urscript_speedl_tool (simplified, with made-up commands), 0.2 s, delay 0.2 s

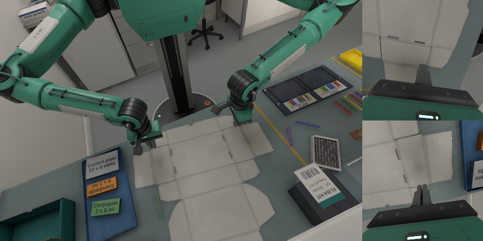R -199 624 330, 1 100 0, -98 1 -22, 3. L 127 632 407, 1 100 0, -22 0 97, 0. Base. Camera 689, -12 81 57, 99 14 0

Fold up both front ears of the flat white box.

right: speedl(in_tool([0.000, 0.001, 0.038, 0.00, 0.00, 0.00]), a=5)
right: rq_move(255)
left: speedl(in_tool([0.002, 0.000, 0.034, 0.00, 0.00, 0.00]), a=5)
left: rq_move(255)
set_base([0.000, 0.000, 0.00])
